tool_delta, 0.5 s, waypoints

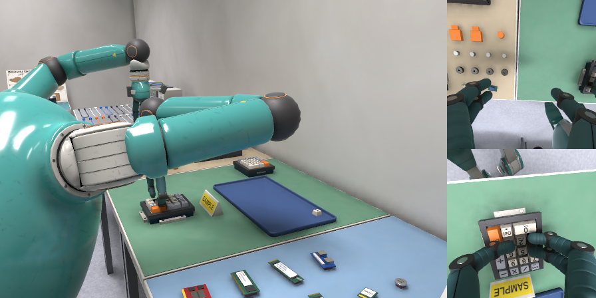R -176 380 925, -6 99 14, -34 -15 93, 18, tips 0 -18 129, 12 17 131, -12 17 130. L -255 246 1188, 1 100 0, 40 0 -92, 97, tips 0 58 145, 12 -57 146, -12 -57 147. Base. Camera 417, -1 26 97, 100 3 0

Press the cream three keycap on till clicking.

R500499520500500500502t500497503i500501500m500500500 L500500500500500500501t500501501i500500500m500499500 B500500500
